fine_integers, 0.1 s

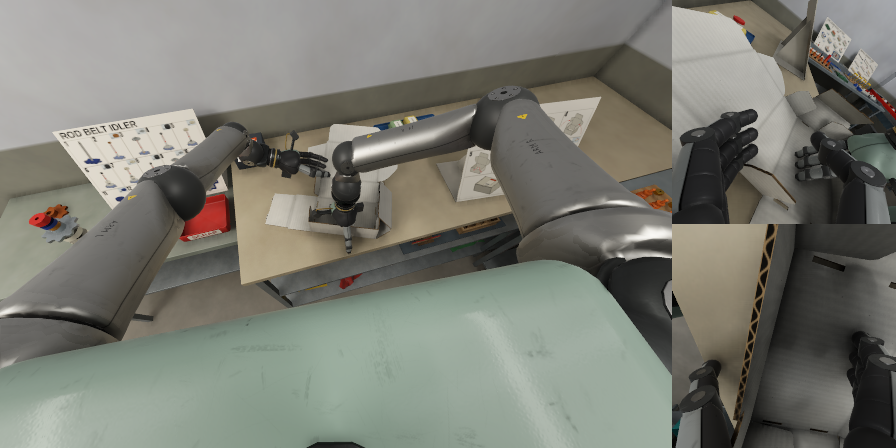R 454 -100 12, 1 1 -100, 100 3 1, 126, tips 0 -82 141, 23 81 143, 0 81 142, -23 81 142. L 634 -66 112, -14 -92 -36, -89 -5 46, 60, tips 0 40 145, 23 -38 147, 0 -38 147, -23 -38 147. Base. Head -11 62. Camera 114 -12 696, 46 -9 -88, -18 -98 0
45385,-10012,1225,-21837,-22572,-177,12610,0,-8217,14115,2303,8096,14276,0,8100,14231,-2303,8117,14218,63352,-6558,11216,16379,-11307,5996,6042,0,4024,14483,2303,-3825,14670,0,-3788,14682,-2303,-3786,14666,0,0,0,-1855,10804

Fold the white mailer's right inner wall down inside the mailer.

45071,-10233,-164,-21294,-22283,882,12610,0,-8107,14175,2303,7503,14535,0,7358,14608,-2303,7293,14641,63439,-6484,10994,16384,-11293,5974,6081,0,3980,14480,2303,-3892,14644,0,-3824,14685,-2303,-3788,14669,-13,-7,-2,-1859,10801
